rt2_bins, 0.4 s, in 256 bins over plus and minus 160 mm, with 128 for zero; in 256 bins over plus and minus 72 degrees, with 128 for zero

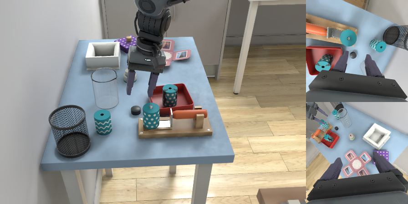R 427 -43 238, 30 51 -81, 77 -63 -12, 94. L 474 381 113, 21 10 -97, 97 7 22, 51. Base. Camera 467 1075 612, -3 -79 -62, -100 5 -1

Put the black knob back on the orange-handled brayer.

0 128 128 128 128 128 128 0 138 106 100 117 144 186 117 128 128 128
